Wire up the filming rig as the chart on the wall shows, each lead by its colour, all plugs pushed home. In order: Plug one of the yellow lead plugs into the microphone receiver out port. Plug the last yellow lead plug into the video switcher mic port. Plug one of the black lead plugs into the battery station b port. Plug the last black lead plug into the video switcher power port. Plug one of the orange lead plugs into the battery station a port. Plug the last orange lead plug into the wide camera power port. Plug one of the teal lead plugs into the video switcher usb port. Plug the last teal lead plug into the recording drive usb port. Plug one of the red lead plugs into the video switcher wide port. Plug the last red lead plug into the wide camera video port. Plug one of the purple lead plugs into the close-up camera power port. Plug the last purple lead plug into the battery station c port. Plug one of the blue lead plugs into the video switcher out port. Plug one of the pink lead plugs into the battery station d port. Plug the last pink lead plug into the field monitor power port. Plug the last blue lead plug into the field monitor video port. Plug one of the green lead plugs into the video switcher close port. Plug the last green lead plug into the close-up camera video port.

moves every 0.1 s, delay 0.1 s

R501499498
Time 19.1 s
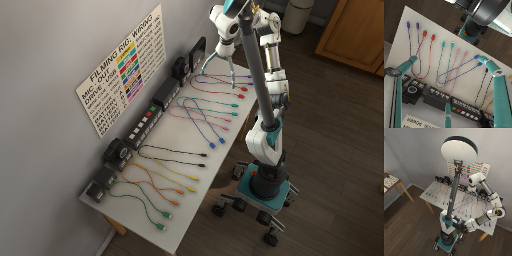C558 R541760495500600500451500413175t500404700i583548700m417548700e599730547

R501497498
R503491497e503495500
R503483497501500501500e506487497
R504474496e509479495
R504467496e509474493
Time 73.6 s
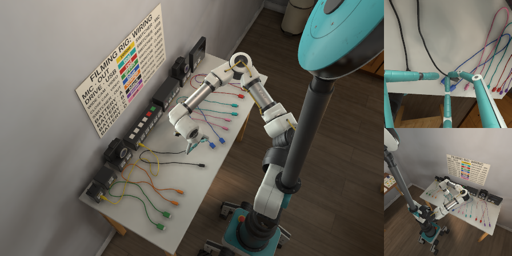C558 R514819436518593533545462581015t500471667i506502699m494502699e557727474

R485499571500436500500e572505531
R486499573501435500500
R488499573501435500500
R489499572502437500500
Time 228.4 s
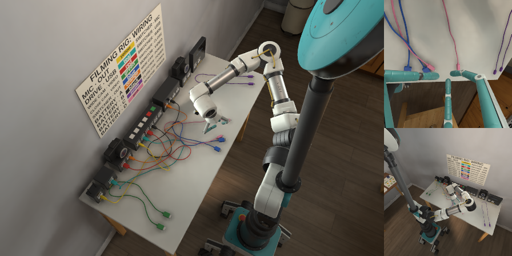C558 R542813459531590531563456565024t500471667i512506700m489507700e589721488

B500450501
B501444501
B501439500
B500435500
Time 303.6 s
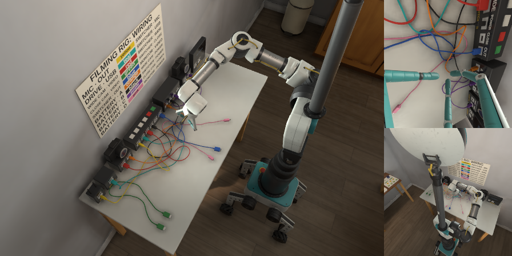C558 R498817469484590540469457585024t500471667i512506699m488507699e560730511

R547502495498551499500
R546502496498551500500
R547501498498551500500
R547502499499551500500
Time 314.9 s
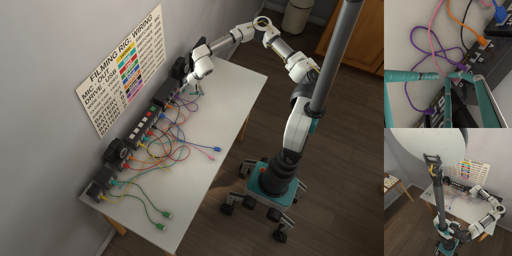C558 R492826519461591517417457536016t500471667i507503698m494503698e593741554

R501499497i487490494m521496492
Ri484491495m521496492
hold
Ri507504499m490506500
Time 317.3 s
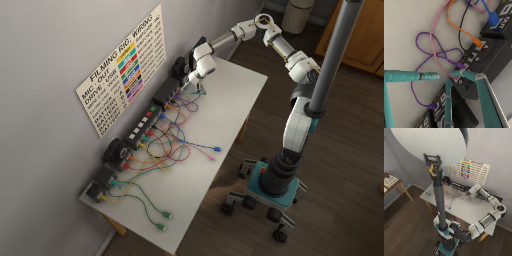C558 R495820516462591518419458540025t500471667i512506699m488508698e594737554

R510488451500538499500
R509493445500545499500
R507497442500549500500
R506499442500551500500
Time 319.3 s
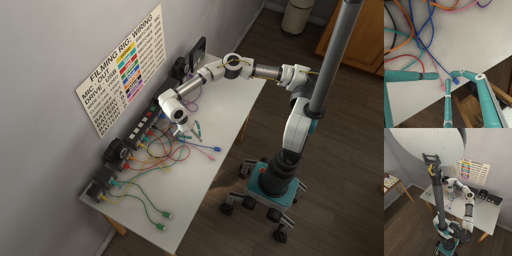C558 R513819433538593500592462498024t500471667i511507699m489507699e552747494

R514509456500547500500
R513508461500542501500
R511506469499533500500e503512514
R509504478499524500500
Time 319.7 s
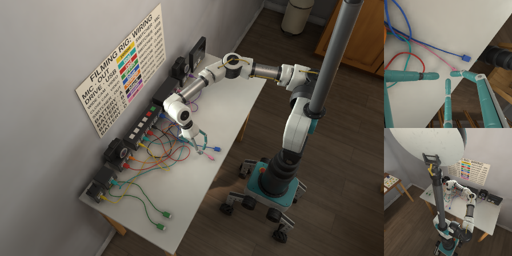C558 R517822419532593482580463453024t500471667i511507699m489507699e553751499

R505503487499514500500
R503501494500507500500
hold
hold
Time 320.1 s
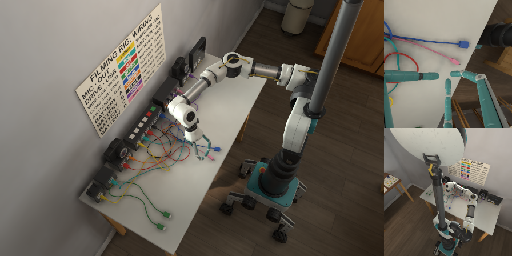C558 R519823414529593476572462441024t500471667i511507699m489507699e553752501

hold
hold
R504504504
R507509510
R512517518
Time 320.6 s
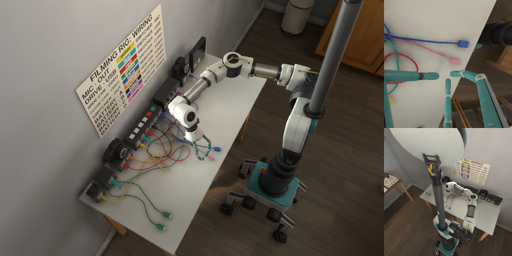C558 R519823414529593476571462441024t500471667i511507699m489507699e554752501

R515522523
R514523520
R510520513
R506516505
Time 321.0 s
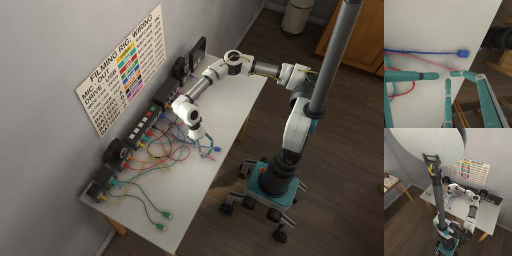C558 R523830421529593476571462441024t500471667i511507699m489507699e556755509

R504511500
R503507498
hold
hold
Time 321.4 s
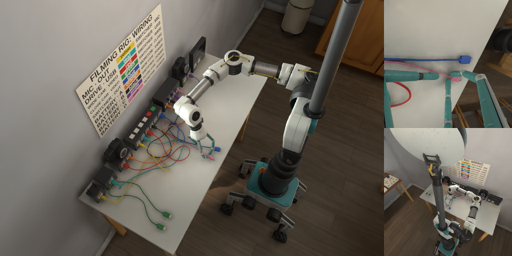C558 R524834422529593476571462441024t500471667i511507699m489507699e557757510

R501500498
hold
hold
hold
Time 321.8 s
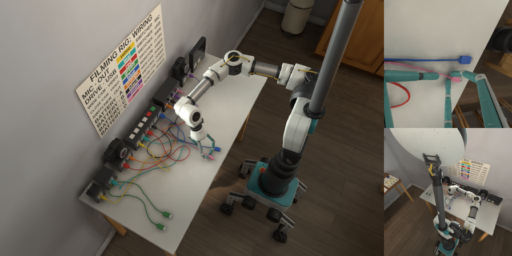C558 R525835422529593476571462441024t500471667i511507699m489507699e557758510

Ri492495499m508495499
hold
Ri493496499m507496499
Ri490495497m510494497
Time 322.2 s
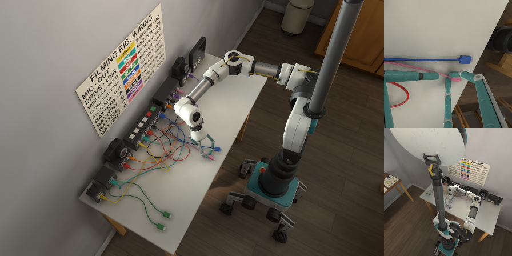C558 R525835422529593476571462441018t500471667i508504699m492504699e557758510

Ri485494495m515493495
Ri482493493m518491493
Ri480494492m520492491
Ri478495491m522494491
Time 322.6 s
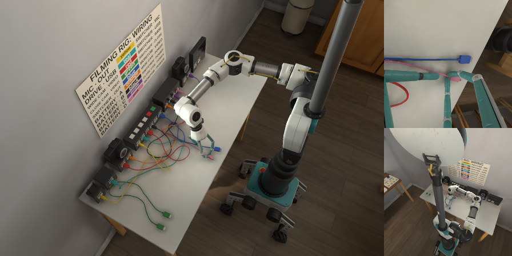C558 R525834422529593476571462441016t500471667i507501699m493502699e557758510

Ri476497491m523496491
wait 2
R500500499
hold
R500498499
R500495500
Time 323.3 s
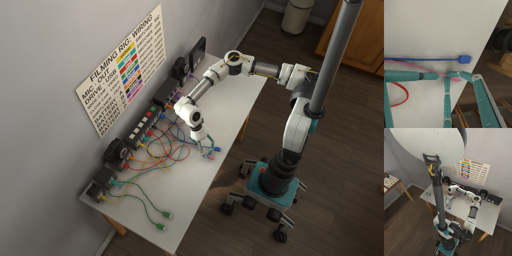C558 R525834422529593476571462441015t500471667i507501699m493501699e557758510

R501489501500498501500
R502483505500495501500
R505478515500487500500
R507475527500478500500
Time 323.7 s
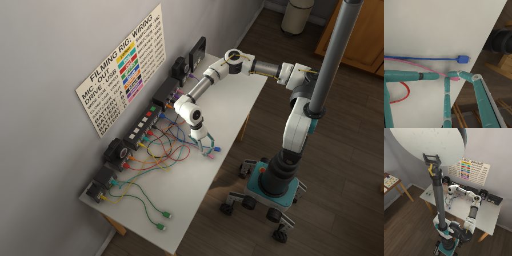C558 R525830424530593477574463445015t500471667i506501699m493501699e557755511

R511475543500466500500
R515476556501457500500
R519480567501454500500
R522484574501457499500
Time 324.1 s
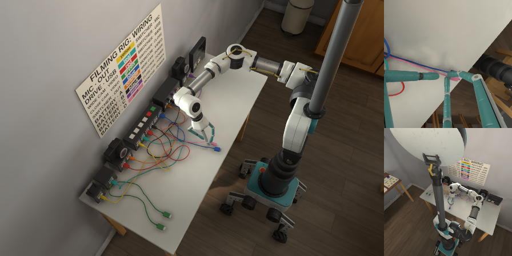C558 R529824438535593489589463473015t500471667i506501699m493501699e558751515

R524489579501464499500
R525492581501471499500
R525495582501477499500
R525496582501481499500e541488550
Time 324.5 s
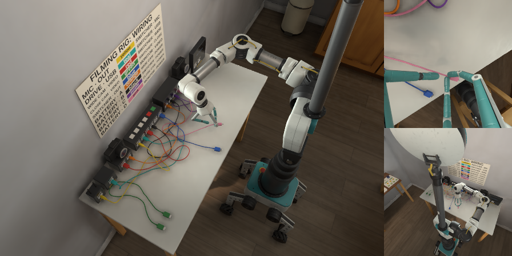C558 R536820464537593503593463509015t500471667i506501699m493501699e566747527

R525498583501483499500e545480548
R525497583501484500500e548479545
R525497583501484500500e550485543
R526497583501484499500e553491541
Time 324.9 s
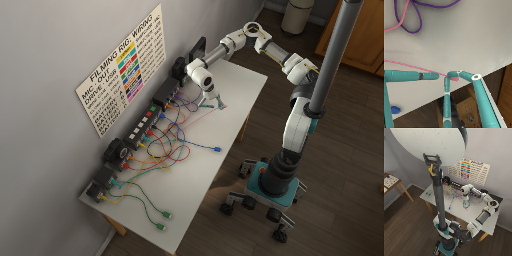C558 R544820495535593511588463529015t500471667i506501699m493501699e584740547

R526498583501484499500e554496538
R526498583501484499500e558496536
R526498582501484500500e558498532
R526497583501484500500e559497528
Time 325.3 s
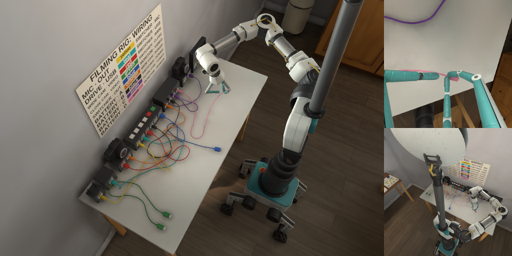C558 R551820519533593517583463542015t500471667i506501699m493501699e597739556

R525497581501484500500
R525497579501482499500
R524497570501476499500
R523497560501468499500
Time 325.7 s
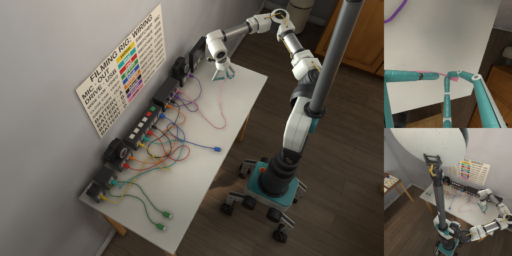C558 R560819549529593524572463559015t500471667i506501699m493501699e620739566

R521496544501457500500
R517496530501447500500e555501509
R509496519501440500500e555502507
R499497513501435500500e554507505
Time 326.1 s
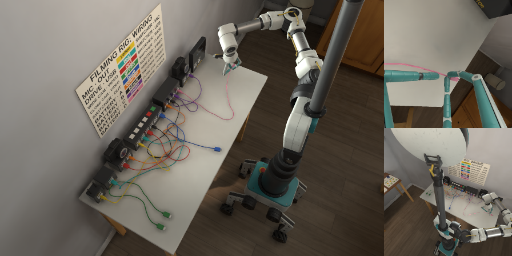C558 R564818562512593535532463587015t500471667i506501699m493501699e637739569

R485498511501433500500
R472500510501431500500
R460501511501432500500
R452502512501434500500
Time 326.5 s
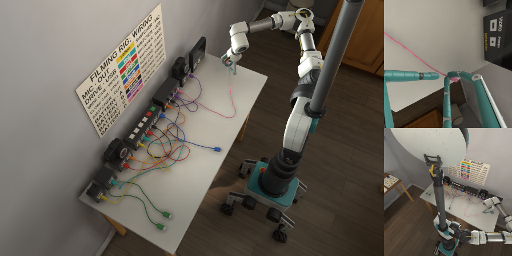C558 R558819566488593536473463589015t500471667i506501699m493500699e648741570

R450503514501441500500
R452506514501450501500
R459509513501464501500e489505501
R467510512501477501500
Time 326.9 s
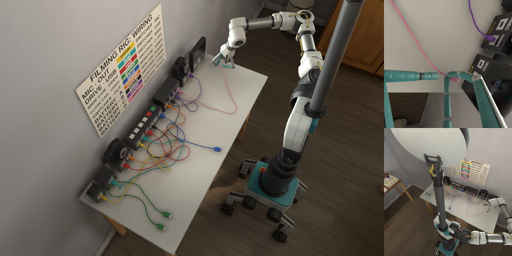C558 R541820569470593522426463556015t500471667i506501699m493500699e650744570

R477509509501488501500
R485507506
R492504502
hold
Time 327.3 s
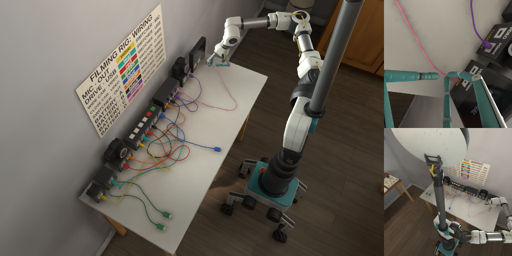C558 R533824572466592518419462544015t500471667i506502699m493500699e645745571

hold
hold
R497500501501498501500
R495500504501496502500
R492501507502495503500
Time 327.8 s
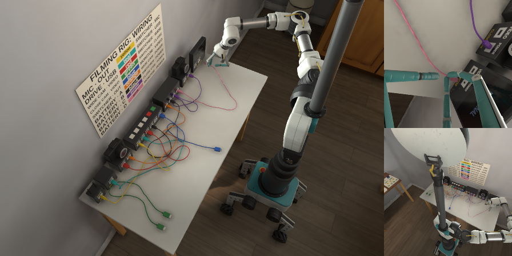C558 R531824573465592518418461542015t500471667i506502699m493500699e644745571

R491501508502495503500
R491501508502495503500
R491501507502495503500
R493501505
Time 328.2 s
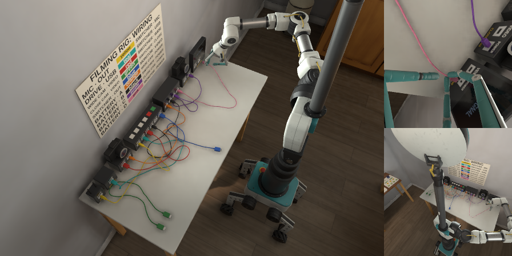C558 R528825576462591518417458537015t500471667i506502699m493500699e644746571

R494501503501498502500
R495500502
R496500501
R497499501
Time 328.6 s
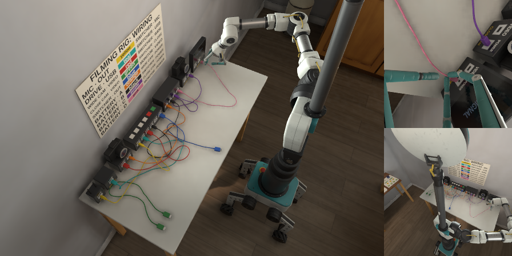C558 R526826577460590518417456535015t500471667i506502699m493500699e643747571

R498499500
R498499500
R497499500
R497498500
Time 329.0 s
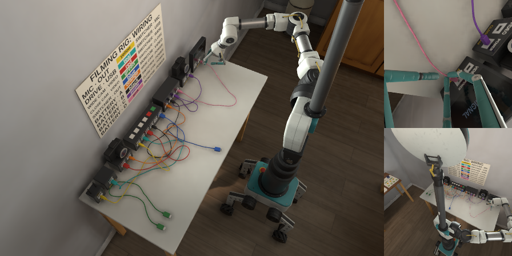C558 R526826578460590518417456535015t500471667i506501699m493500699e643747571

R496498500
R497498500
hold
hold
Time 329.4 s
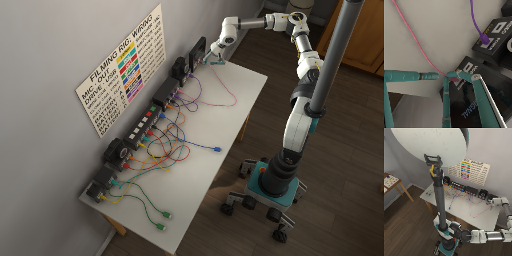C558 R525826578460590518417456535015t500471667i505499699m493498699e642747571

hold
R497498500
R495498501
R494497502
R493497503
R492497503
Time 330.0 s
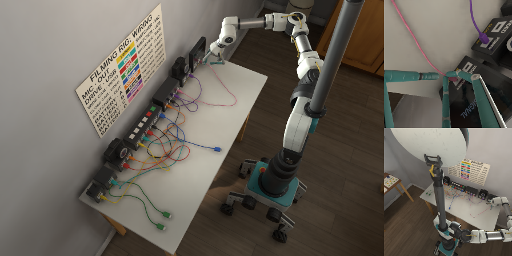C558 R524826578460590517417456535016t500471667i506497698m493496698e641747571

R491497503500501501500
R491497503
R490497503
R490497504501501501500
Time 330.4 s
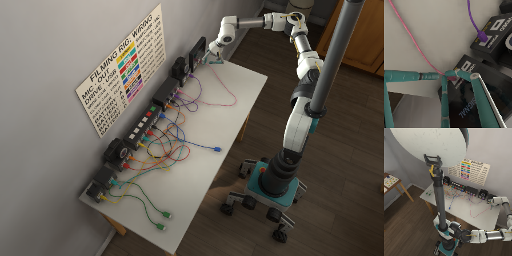C558 R523825579460590517417457536020t500471667i506493697m493492697e639747571

R489497504
Ri496516501m504516501
Ri498517502m502517502
R499499499i500518503m500518502
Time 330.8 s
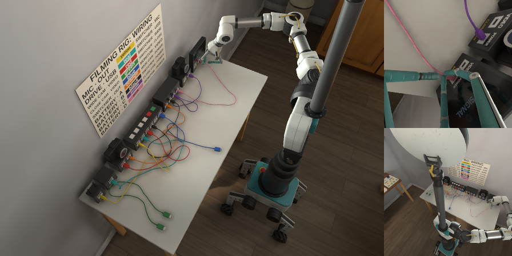C558 R521825580461590518417457536021t500471667i506491696m493490697e638747570

R503499497i500519504m499519503
R507500496i501519505m499519504
R508500495i500519505m500518504
R506499496
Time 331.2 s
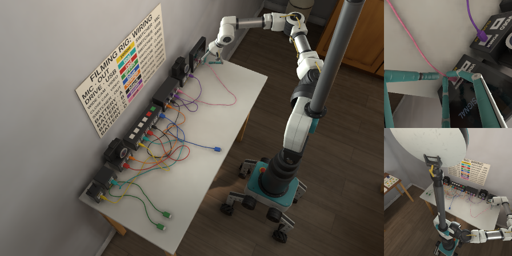C558 R523826579460590518418457536016t500471667i507501699m492500698e640747571

R504499497
Re503499500
Ri495493496m508495497
Ri493488494m513490494
